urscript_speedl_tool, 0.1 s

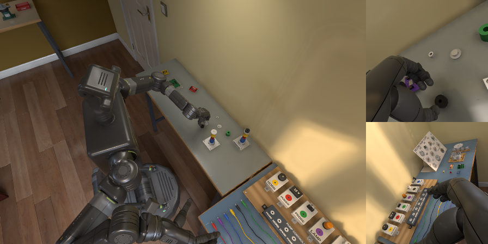R 50 642 95, 65 54 54, 62 4 -78, 96, tips 15 -12 123, 21 106 124, 4 106 125, -13 107 122, -28 104 102. L 120 1055 714, 0 100 0, -71 0 -70, 34, tips 15 -22 124, 24 -71 125, 6 -72 125, -10 -40 67, -21 -39 59. Base. Camera 1962, -1 83 56, 100 1 0

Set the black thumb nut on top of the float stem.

speedl(in_tool([-0.002, 0.002, -0.002, 0.00, 0.00, 0.00]), a=5) # right
rq_move(0) # right
set_thumb([0.000, 0.000, 0.000]) # right
set_index([0.000, 0.000, 0.000]) # right
set_middle([0.000, 0.000, 0.000]) # right
set_ring([0.000, 0.000, 0.000]) # right
set_little([0.000, 0.000, 0.000]) # right
speedl(in_tool([0.000, 0.003, 0.067, 0.00, 0.00, 0.00]), a=5) # left
rq_move(164) # left
set_thumb([0.000, 0.000, 0.000]) # left
set_index([0.000, 0.000, 0.000]) # left
set_middle([0.000, 0.000, 0.000]) # left
set_ring([0.000, 0.000, -0.012]) # left
set_little([0.000, 0.000, 0.000]) # left
set_base([0.000, 0.000, 0.00])
